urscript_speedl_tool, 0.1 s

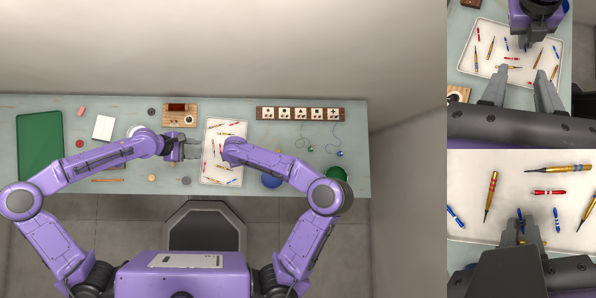R 48 1148 115, 0 100 0, -25 0 97, 14. L -86 1025 126, 70 71 -1, -1 0 -100, 40. Base. Camera 1169, 1 99 13, 100 -1 0

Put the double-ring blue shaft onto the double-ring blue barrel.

speedl(in_tool([-0.001, 0.000, 0.012, 0.00, 0.00, 0.00]), a=5) # right
rq_move(216) # right
speedl(in_tool([0.000, 0.000, 0.000, 0.00, 0.00, 0.00]), a=5) # left
rq_move(146) # left
set_base([0.000, 0.000, 0.00])
